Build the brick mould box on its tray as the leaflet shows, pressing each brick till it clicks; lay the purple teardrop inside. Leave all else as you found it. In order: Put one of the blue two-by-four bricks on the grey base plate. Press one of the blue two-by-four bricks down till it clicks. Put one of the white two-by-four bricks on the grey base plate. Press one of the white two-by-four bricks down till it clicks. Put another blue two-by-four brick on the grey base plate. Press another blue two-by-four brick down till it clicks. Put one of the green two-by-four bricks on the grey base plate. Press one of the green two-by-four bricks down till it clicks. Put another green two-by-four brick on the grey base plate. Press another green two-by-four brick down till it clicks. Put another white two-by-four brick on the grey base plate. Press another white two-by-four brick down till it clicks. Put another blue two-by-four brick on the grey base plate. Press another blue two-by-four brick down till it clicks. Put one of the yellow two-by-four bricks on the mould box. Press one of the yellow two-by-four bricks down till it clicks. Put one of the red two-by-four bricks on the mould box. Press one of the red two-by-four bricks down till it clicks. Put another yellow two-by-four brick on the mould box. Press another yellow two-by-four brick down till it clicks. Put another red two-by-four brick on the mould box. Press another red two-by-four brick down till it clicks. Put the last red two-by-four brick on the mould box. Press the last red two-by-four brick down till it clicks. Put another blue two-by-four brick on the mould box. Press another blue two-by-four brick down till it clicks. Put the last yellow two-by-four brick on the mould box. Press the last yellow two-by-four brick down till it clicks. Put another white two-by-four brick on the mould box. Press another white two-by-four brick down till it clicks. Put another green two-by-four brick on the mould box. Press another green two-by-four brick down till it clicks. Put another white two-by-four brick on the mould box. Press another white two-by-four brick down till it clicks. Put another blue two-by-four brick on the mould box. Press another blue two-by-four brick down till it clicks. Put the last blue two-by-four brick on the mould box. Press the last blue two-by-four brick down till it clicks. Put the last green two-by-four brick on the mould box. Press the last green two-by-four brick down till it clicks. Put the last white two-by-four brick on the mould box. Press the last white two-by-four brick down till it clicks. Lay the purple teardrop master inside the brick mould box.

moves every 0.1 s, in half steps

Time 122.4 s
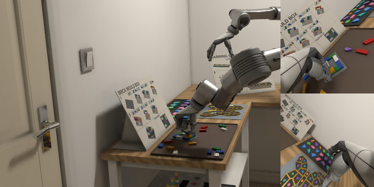C511 R607554755500600500403500522104t509490633i525612635m507613635r489613631e714501778 L544620636500600501580501439000t519455621i520444622m506453578r489457569e587538539

L504536496t503476488i505521487m500500497r500500497
L503538494t503476488m500500497r500500497
L503538497t502476489i504520488m500500497r500500497
L503536497t503477490m500500497r500499497
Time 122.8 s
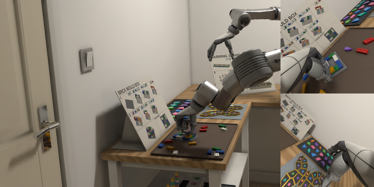C511 R608554755500600500403500522104t509490633i525612635m507613635r489613631e713501778 L544621636500600501580501439000t519455620i520446620m507453574r489457565e587539539

Lt503477491i504519490m500500497r500499497
L504534496497500500500t502480494i503515493m500500497r500499497
Lt501484496i502512495m500499497r500499498
Lt501487498i501509498m500499499r500499500
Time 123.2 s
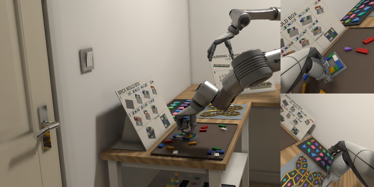C511 R607554755500600500403500522104t509490633i525612635m507613635r489613631e713502778 L544621636499600501579501439000t519455620i520446620m507452570r489455562e587539540

L504532496t501488497i501508498
L504514496t500493499i500503500m500500502r500500503
L504494496t499504501i499492502m500501506r500501506
L504482496t498512502i498486503m500503507r500501506e496478501
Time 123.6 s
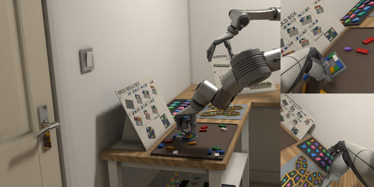C511 R607554755500600500403500522104t509490633i525612635m507613635r489613631e713502778 L544620635500600500580500439000t519457621i520442622m507453574r489455566e587538539

L504470499500502500500t498512501i498486502m500500507r500501506e494470503
L511462509500516500500m500499505r500501504
L519462520500534500500m500500502
L526468536500548500500m500500502
